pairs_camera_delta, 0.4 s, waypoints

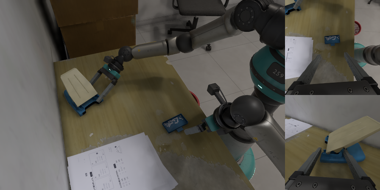R -215 -4 894, -62 78 -6, -72 -54 44, 76. L 186 101 676, -22 29 93, 87 -37 32, 80. Camera 1475, 2 -63 -77

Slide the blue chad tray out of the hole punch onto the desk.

R: position x=+25 y=-31 z=+4 grip=+2 | L: position x=+0 y=+0 z=+0 rotation rx=+0.0 ry=+0.1 rz=+0.0
